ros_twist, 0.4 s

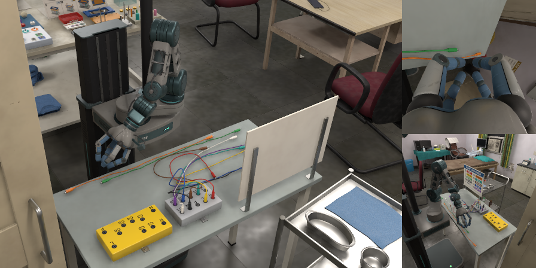R 233 -238 93, -4 -70 -71, -56 -58 59, 29, tips 0 -24 157, 24 0 158, 0 24 157, -24 0 157. Base. Camera 1520 -892 1289, -60 53 -60, 63 77 5

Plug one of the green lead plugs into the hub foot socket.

twist: {linear: {x: 0.001, y: 0.060, z: -0.038}, angular: {x: -0.21, y: -0.34, z: -0.30}}
gripper: {position: 0.028}
thumb: {thumb_x: 0.000, thumb_y: 0.000, thumb_z: 0.000}
index: {index_x: 0.000, index_y: 0.000, index_z: 0.000}
middle: {middle_x: 0.000, middle_y: 0.000, middle_z: 0.000}
ring: {ring_x: 0.000, ring_y: 0.000, ring_z: 0.000}
cmd_vel: {linear: {x: 0.000, y: 0.000}, angular: {z: 0.000}}
